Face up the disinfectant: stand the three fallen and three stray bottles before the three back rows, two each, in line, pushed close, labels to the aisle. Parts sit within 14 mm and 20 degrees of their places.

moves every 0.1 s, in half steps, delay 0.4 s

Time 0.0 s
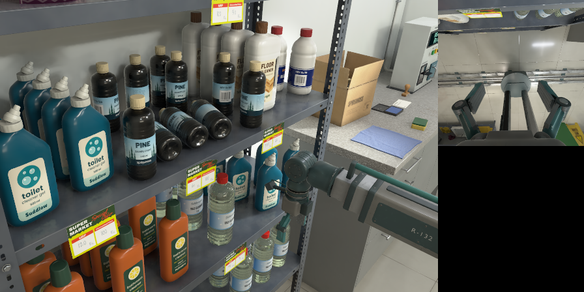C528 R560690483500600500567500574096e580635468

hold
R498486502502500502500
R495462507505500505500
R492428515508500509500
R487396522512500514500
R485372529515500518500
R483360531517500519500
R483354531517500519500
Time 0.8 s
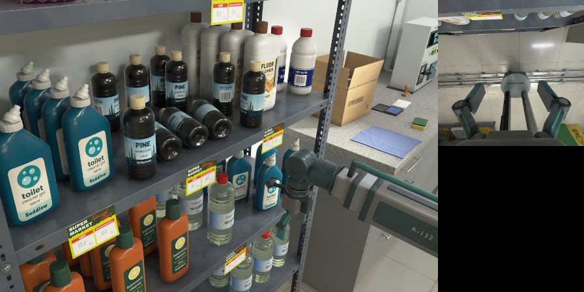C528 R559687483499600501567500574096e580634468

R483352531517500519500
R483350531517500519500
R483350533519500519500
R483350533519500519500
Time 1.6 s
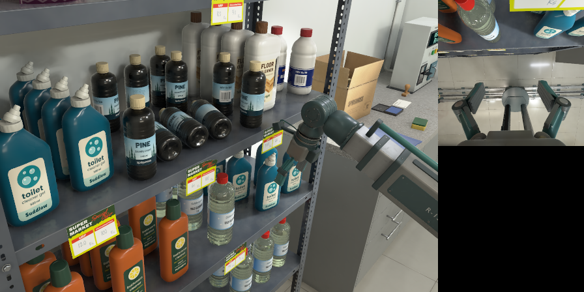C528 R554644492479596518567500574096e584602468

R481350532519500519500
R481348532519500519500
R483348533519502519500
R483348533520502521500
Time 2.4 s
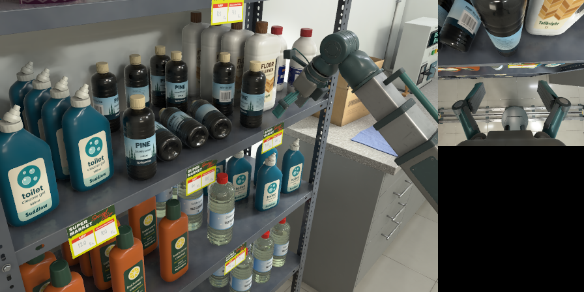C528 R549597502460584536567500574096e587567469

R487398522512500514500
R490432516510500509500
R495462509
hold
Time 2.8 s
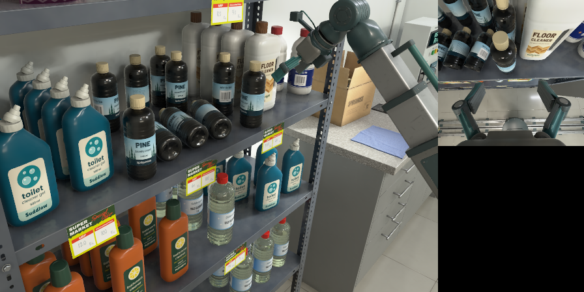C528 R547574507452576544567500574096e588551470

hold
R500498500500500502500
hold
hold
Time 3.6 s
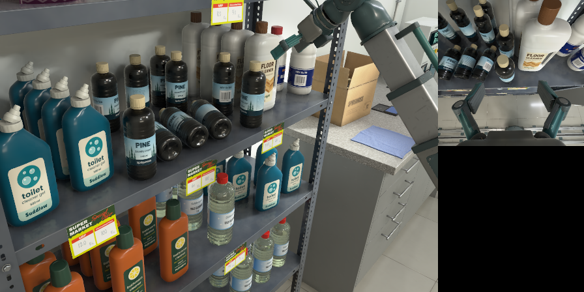C528 R545563510448571548567500574096e588541471

B500542500
B500553501
R498500498 B500560501
B500564501
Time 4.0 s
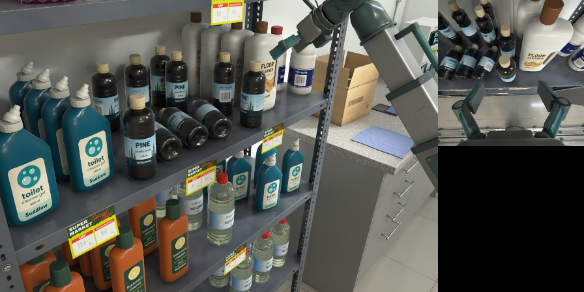C528 R544563508447571547567500574096e587541470

B500565500
B500562500
B500555500
B500546501
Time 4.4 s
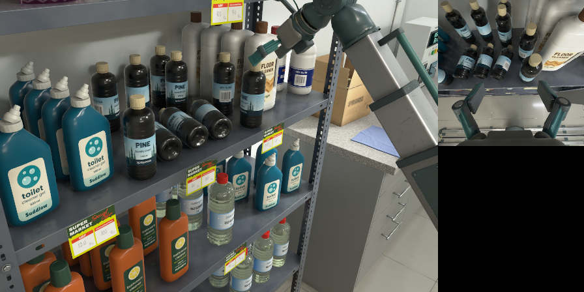C528 R528563491447571547567500574096e573541455

B500534501
B500520500
hold
hold
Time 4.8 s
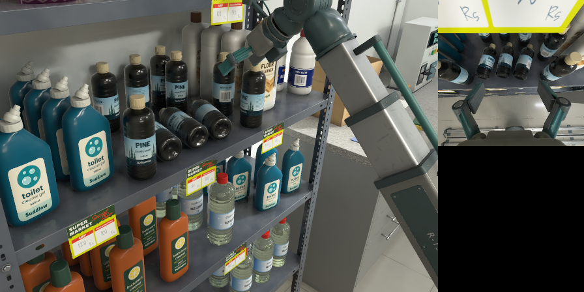C528 R511563472448571548567500574096e556541436

hold
hold
hold
hold
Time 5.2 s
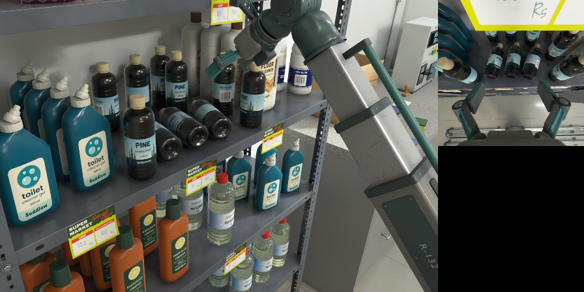C528 R506563467448571548567500574096e549541428

hold
hold
R497516519498504500500
R493534542494510501500
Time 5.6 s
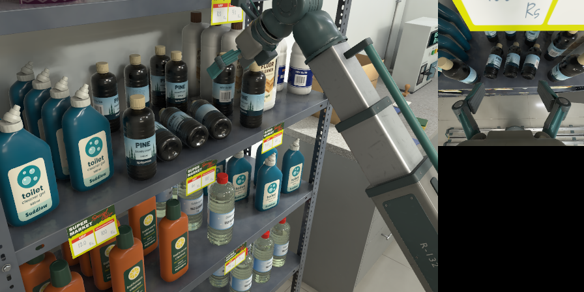C528 R506563467447571547567500574096e549541429

R487560571492518503500
R481576592488522504493
R479590607489526506500
R478594615487528506484
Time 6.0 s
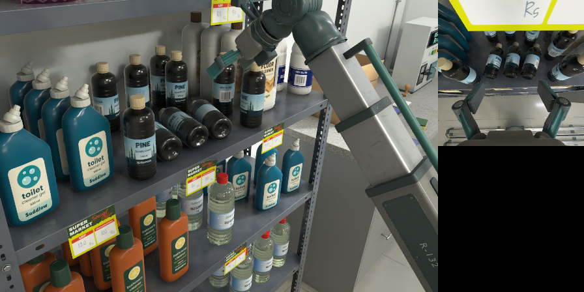C528 R506564468448571548568500574096e549541429

R479596619487528506500
R477594619485528507500
R477590617485526505500
R476582613482526503500
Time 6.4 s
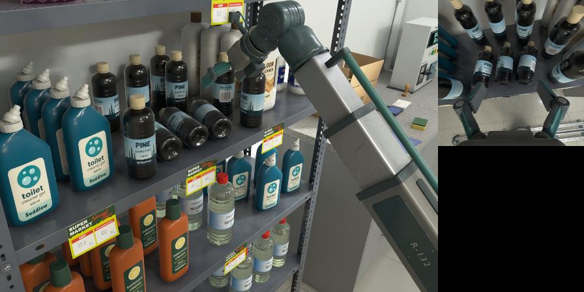C528 R503576482452573549576506565091e545549439

R479568597484522501500
R484550576488516500500
R491530546492510501500
R496516525
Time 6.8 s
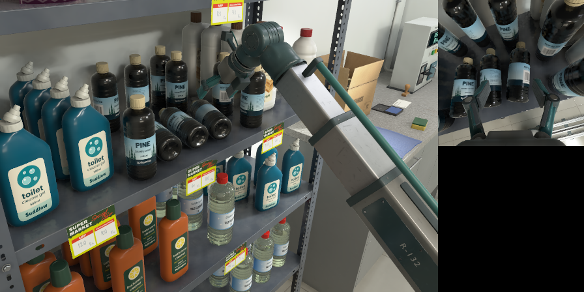C528 R500590501457575550584514552080e539560455

R497506509498502500500
hold
hold
hold
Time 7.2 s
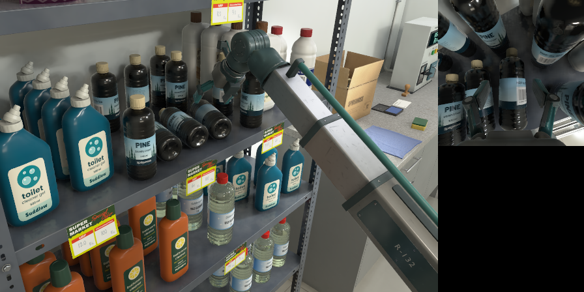C528 R497598512461578548588517544080e534566468

R495506509489498494500
R489516518478496489500
R482528527460494480500
R477538532449492476500
R480540528447490472500
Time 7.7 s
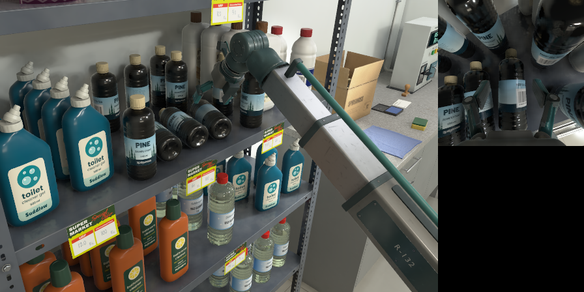C528 R497599513461579548588517543080e534566469

R484538523449490476500
R486536514458492481500
R489534508469494485500
R491532506478496489500
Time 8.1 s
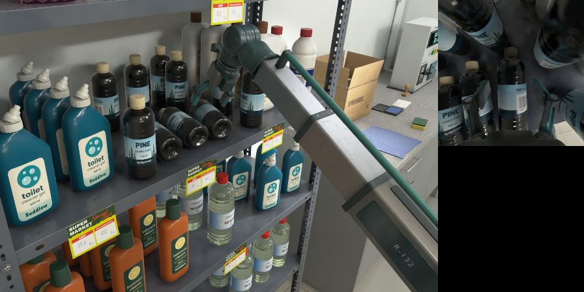C528 R495602516467588533589517543080e528564480

R492528503487496492500
R496522501491498495500
R496516501495498497460
R498510500496500499460
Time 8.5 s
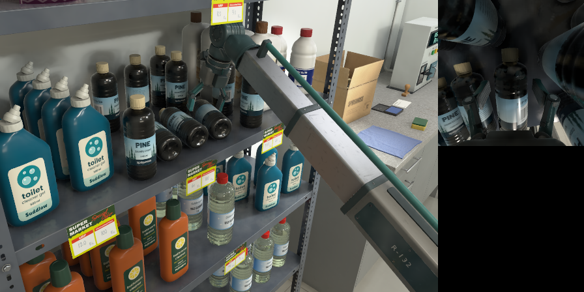C528 R492608519477597509589517543080e520564496

R498504500498500500460
R500502500500500500460
R500500500500500500460
R500502500500500500490
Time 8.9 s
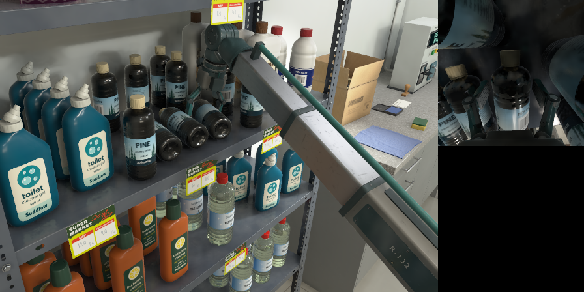C528 R492612519480598503589517543080e517567500

R500500500500500500490
R498494500507500503490
R498484500513500506490
R498470500526500512490
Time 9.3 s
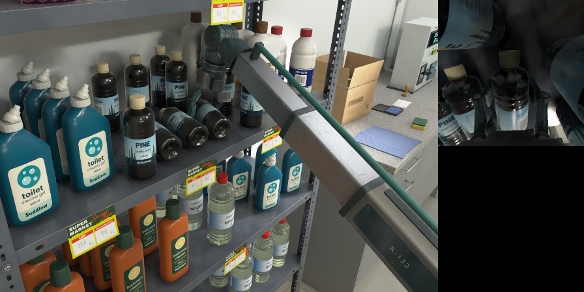C528 R491613519480598502589517543060e517567500

R500454500537500518500
R503442495549500524500
R507434491558500529500
R509428482564500532500
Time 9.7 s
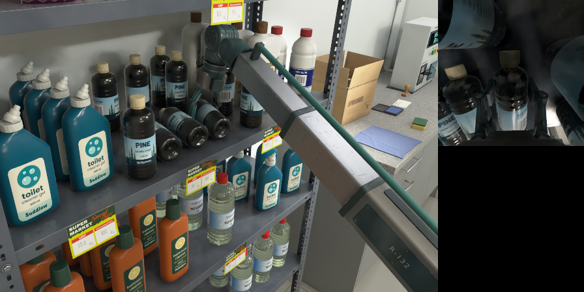C528 R491612519479598504588517543057e518567499

R512428476566500534500
R517432467568500533500
R520438462568500533500
R521446458564500532500
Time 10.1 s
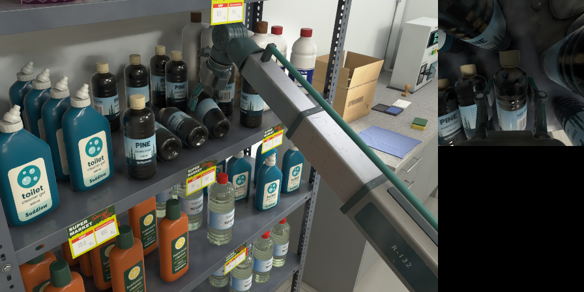C528 R491605519468591526587517547056e524564487

R521452456559500529500
R520462462549500524500
R515472469537500518500
R509484478524500512500
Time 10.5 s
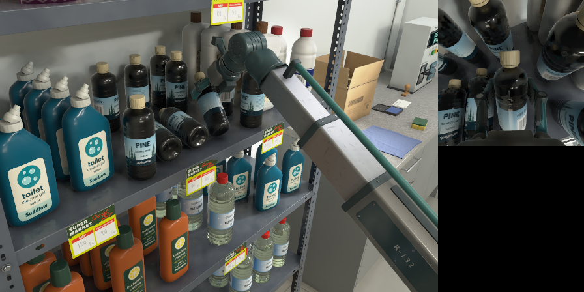C528 R493595515454569556584513553056e534568467

hold
hold
hold
R502498500
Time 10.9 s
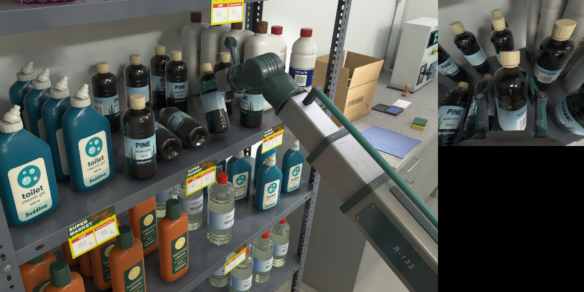C528 R496588509446542573582509556056e542577452

hold
hold
hold
R502496500
hold
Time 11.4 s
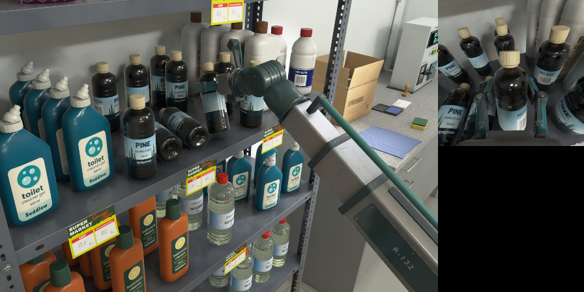C528 R497588508445537575582508557056e543579449

hold
R505496495504510501500
R511496490509524505500
R517492483517540505500
R521490478523552506500
R524488474529560505500
R526488471533566505500
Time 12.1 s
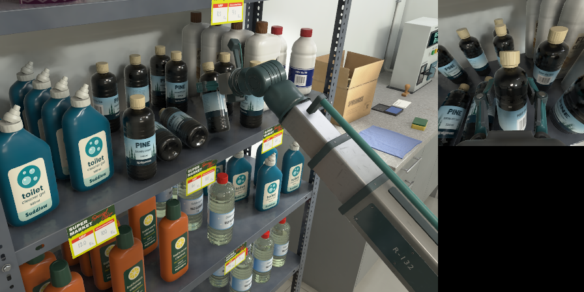C528 R497587508446536576583508555056e543579449

R527486469537570502500
R529484469536570500500
R527484467536570496500
R527486469534568494500
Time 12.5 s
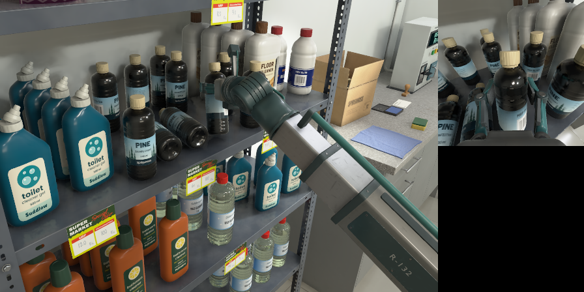C528 R500587505469524592595505531056e537583440

R522490472531562493500
R516494477525554494500
R511500482519542493500
R506508489513532496500
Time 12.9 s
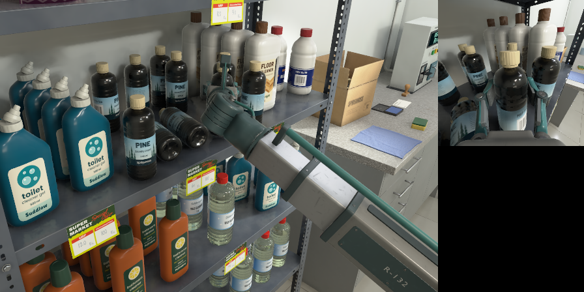C528 R504585501500508600600502500056e523591432

R503514493508520497500
R500518500
R500516500
R500514500
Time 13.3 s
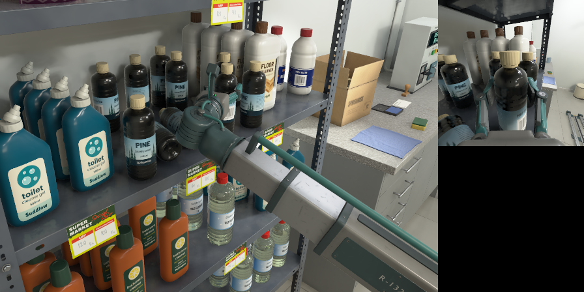C528 R507584497532492594595500468056e510597431

hold
hold
hold
R502500500500500500522
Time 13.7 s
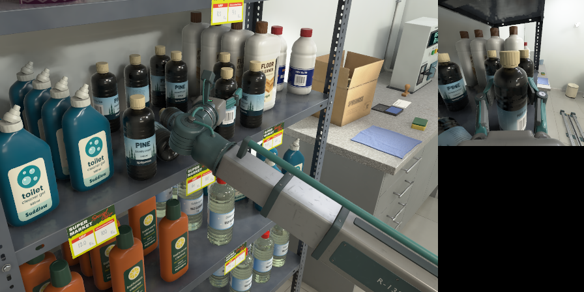C528 R507587497538490592592500462056e506601432

hold
hold
R500502500
hold
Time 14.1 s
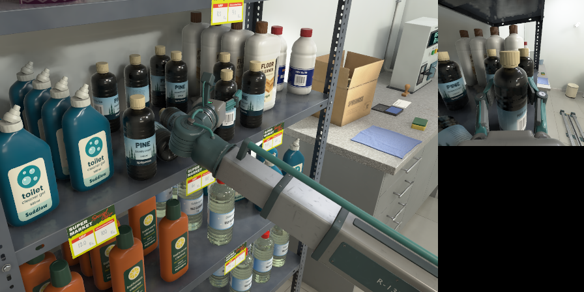C528 R507588497538489592592500462056e506602432

hold
hold
hold
R494498487
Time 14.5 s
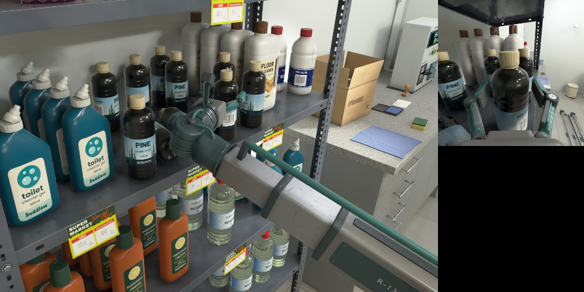C528 R507588497538489592592500462078e506602432

R489496471498500500500
R482492450494496503500
R477488437490492504500
R482486440487482504500
R492482451485472505496
R505480471481456505500
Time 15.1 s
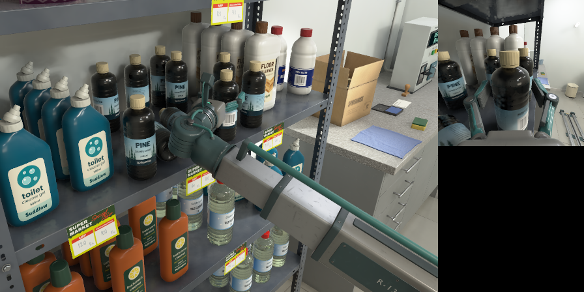C528 R507588495538489592592500462078e506601431

R518480485476442504488
R526480498476430502500
R531480503476424502490
R534480507478422500500
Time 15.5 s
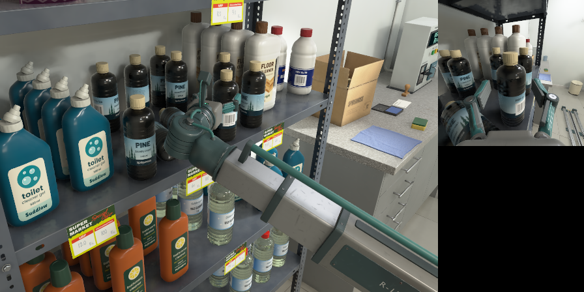C528 R504586486531496595595500469078e507597422

R534480509479422497492
R534480511481424495500
R534482511483426495500
R533482513485430492500
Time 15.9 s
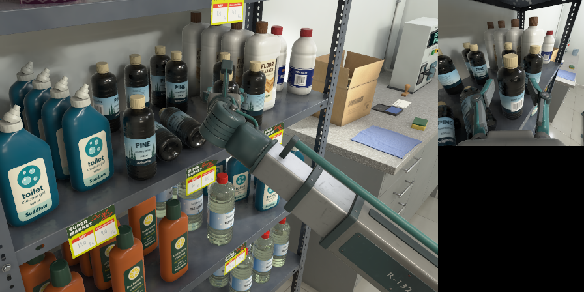C528 R507583485498510600600499502061e527589418

R533482513485430492500
R533482515486428488500
R535484516486424486500
R535482516487422484500
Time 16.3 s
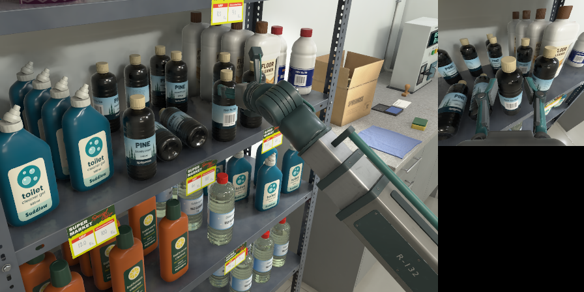C528 R512581487460522589591500541053e551582423

R537482516489420484500
R537482516491422483500
R537484516493426483500
R531488515495436485500
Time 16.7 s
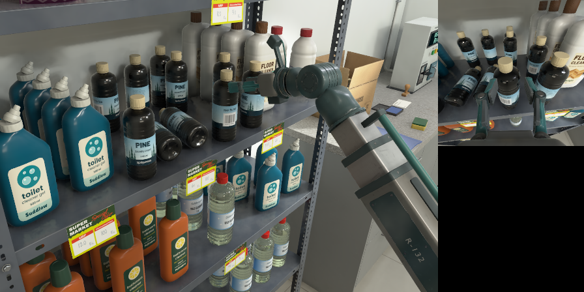C528 R518579489432532566569500572053e569576436

R524492512496450488500
R515496508497468492500
hold
hold
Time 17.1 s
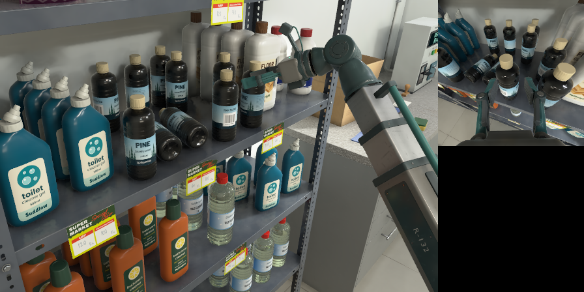C528 R524576492415542532535500594053e581567456

hold
hold
hold
hold
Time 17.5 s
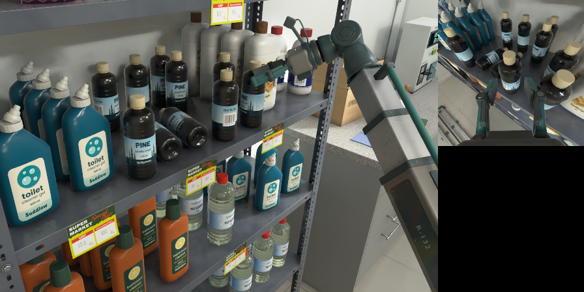C528 R527575494412546512514500599053e584563468

R498500500
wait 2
R482498503502500512500
R462496504504500526500
R436496506507500539500
R420496507505500544500
R422496509504500534500
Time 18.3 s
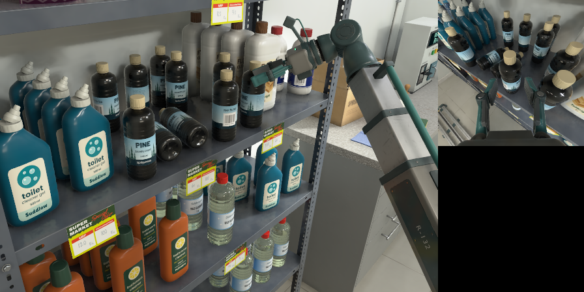C528 R527575494412547511513500599053e584563468

R432498507502500522500
R448500507
R462502504
R474500502
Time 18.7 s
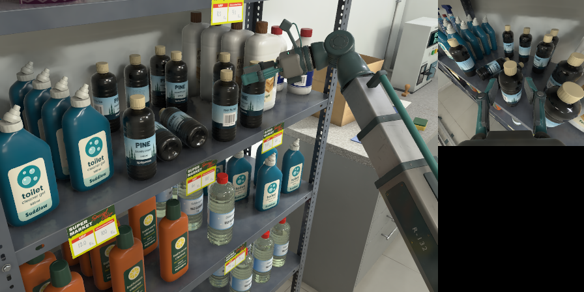C528 R521574494407535512513500599053e580570468

R482500503
hold
R494502501
hold
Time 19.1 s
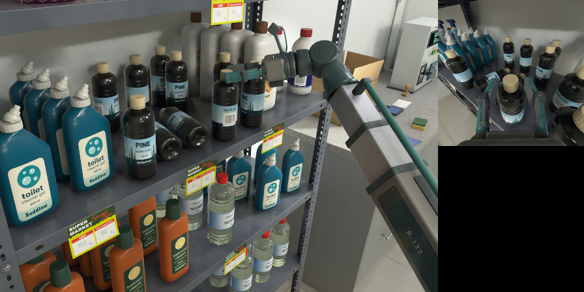C528 R509574496403522512512500599053e574574469

R498500500500500500460
R500500500500500500460
R500500500500500500460
hold
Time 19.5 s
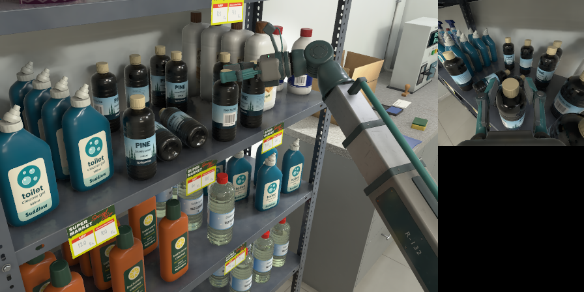C528 R507574496403522512513500599053e572574470

R500500500500500500460
R500500500500500500465
hold
hold
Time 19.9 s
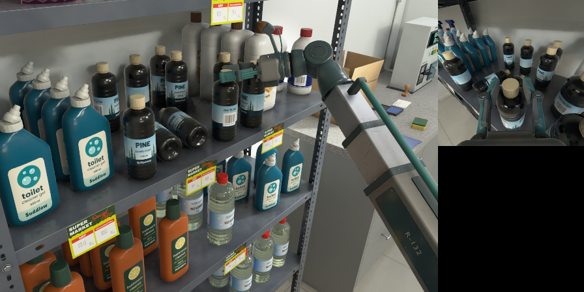C528 R507574496403522512513500599041e572574470

R500498500
R500490500
R500480500
R500478500
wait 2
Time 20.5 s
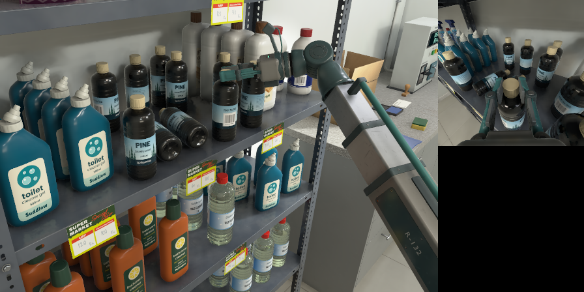C528 R507574496403522512513500599029e572574470

R500494500
hold
hold
hold
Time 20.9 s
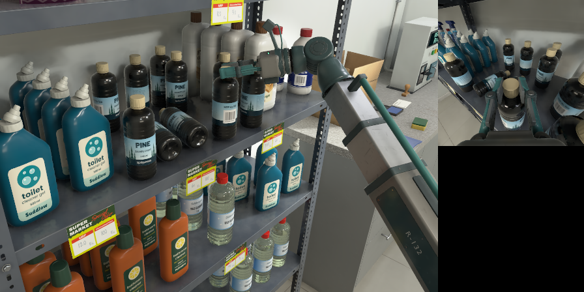C528 R507572496403523512513500599029e571572470

hold
R502496498
hold
hold
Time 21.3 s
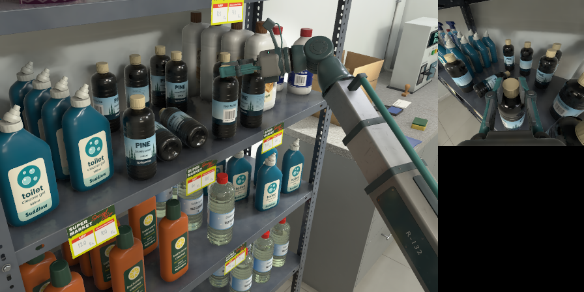C528 R507572496403522512513500599029e571572470

R502498500
hold
R497498507500510500500
R490496514500524500500
R478496526500542500500
R470494537500560500500
R465494544502572500500
R463492549502580500500
R463492549502580502500
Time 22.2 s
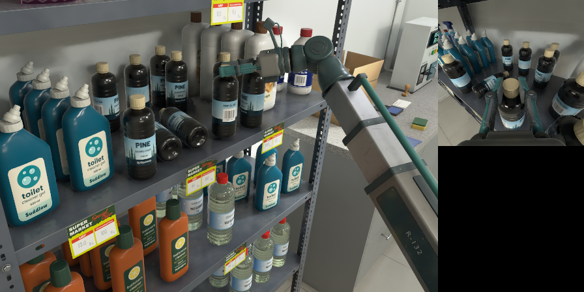C528 R507572497404523516517500599029e571572469

R465490546502580502500
R465490544502578502500
R465488544502578502500
R463490545502578502500
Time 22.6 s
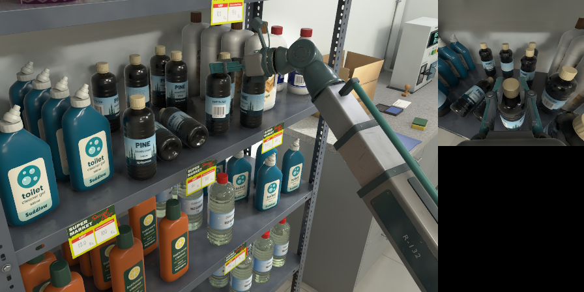C528 R501572503415524547549500587029e561571459

R463490547502582500500
R461490547502584500500
R461490547502584502500
R462492543502580502500
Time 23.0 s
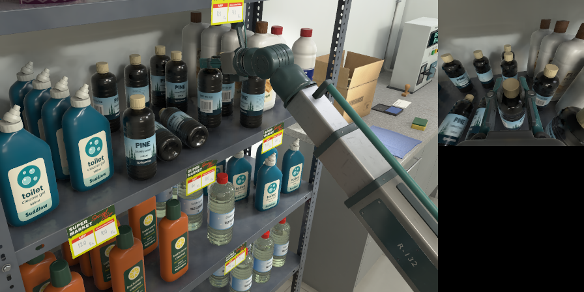C528 R496571511442524578580500560029e543571451

R464496538502572502500
R469500533502558502500
R476506526502544502500
R483512519502528502500
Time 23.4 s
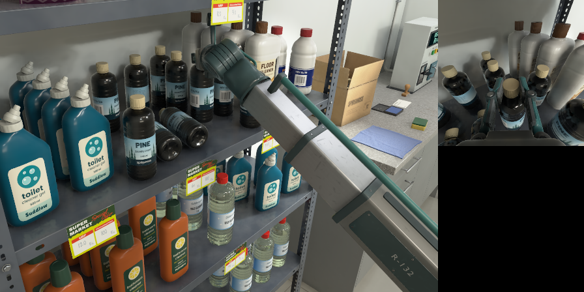C528 R490571517475524594597499526029e518569450

R491516510
R495518505
R498516500
R500510500
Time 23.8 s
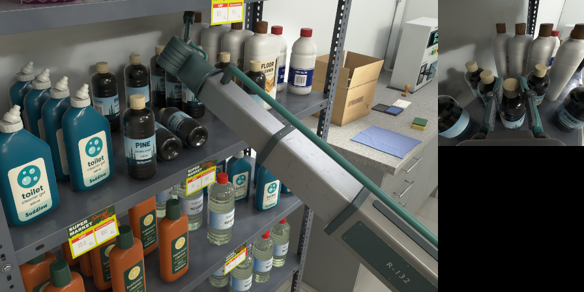C528 R484571524513523596599500487029e495568456

hold
hold
hold
R500500500500500498521
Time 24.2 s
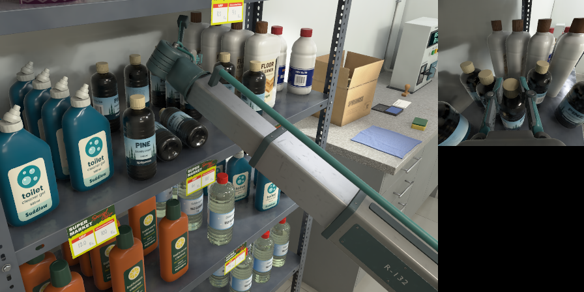C528 R483574526519523596598500480029e491571458

hold
hold
R502502500500500500500
R500502500
hold
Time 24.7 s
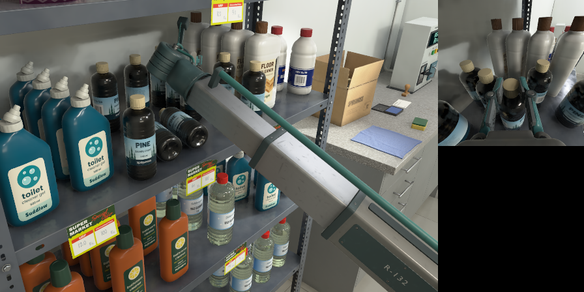C528 R483574526519523596598500480029e491571458

hold
hold
R498498486
R495496470
